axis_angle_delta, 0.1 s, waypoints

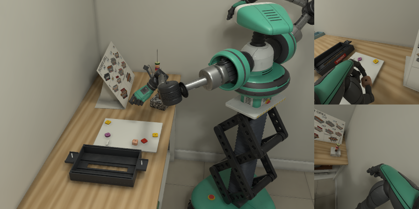R 330 -238 476, 0 0 -100, 100 0 0, 96, tips 15 -12 123, 21 106 124, 4 106 125, -13 107 122, -28 104 102. L 459 427 123, 40 2 -92, 3 -100 -1, 13, tips 18 -27 107, 18 -66 108, 6 -45 63, -10 -42 56, -22 -42 51. Base. Camera -817 1378 1182, 63 -54 -56, -66 -75 -1

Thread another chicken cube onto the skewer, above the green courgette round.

right position: 0.0 0.0 0.0; rotation: -0.93 0.34 -0.14 0.2
left position: 5.7 -3.8 3.0; rotation: 0.00 0.00 -1.00 8.0; gripper: 0.0; thumb: 0.1 -1.3 -0.6; index: 0.1 1.4 -0.7; middle: 0.0 0.0 0.0; ring: 0.1 0.0 0.0; little: 0.0 0.0 0.0
base: 0.0 0.0 0.0
